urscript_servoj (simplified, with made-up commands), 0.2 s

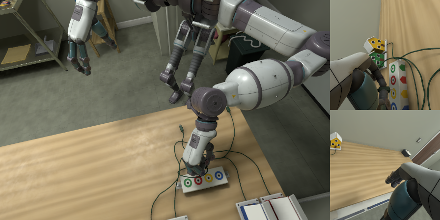R joints 144 30 -79 113 78 -98 81, 661 26 1172, 0 0 -100, 100 0 0, 119, tips 21 -14 152, 30 130 154, 6 130 155. L joints 118 76 -82 113 44 -73 22, 748 517 945, 9 56 -83, -99 16 0, 0, tips 24 -43 133, 27 -70 137, 9 -56 78. Torso joints 327. Base. Camera 878 494 1540, -37 -34 -87, -55 83 -9
right: servoj([2.5204, 0.5282, -1.3810, 1.9738, 1.3582, -1.7047, 1.4088])
right: rq_move(0)
right: set_thumb([0.021, -0.014, 0.152])
right: set_index([0.030, 0.130, 0.154])
right: set_middle([0.006, 0.130, 0.155])
left: servoj([2.0640, 1.3208, -1.4380, 1.9677, 0.7747, -1.2733, 0.3847])
left: rq_move(255)
left: set_thumb([0.024, -0.043, 0.133])
left: set_index([0.027, -0.070, 0.137])
left: set_middle([0.009, -0.056, 0.078])
set_torso([0.327])
set_base([0.000, 0.000, 0.0000])

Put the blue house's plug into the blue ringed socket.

right: servoj([2.5243, 0.5271, -1.3790, 1.9711, 1.3605, -1.7071, 1.4068])
left: servoj([2.0734, 1.3391, -1.5105, 1.9903, 0.5683, -1.3088, 0.4594])
left: set_thumb([0.029, -0.073, 0.116])
left: set_index([0.034, -0.040, 0.115])
left: set_middle([0.009, -0.056, 0.077])
set_torso([0.325])
set_base([0.000, 0.000, -0.0001])
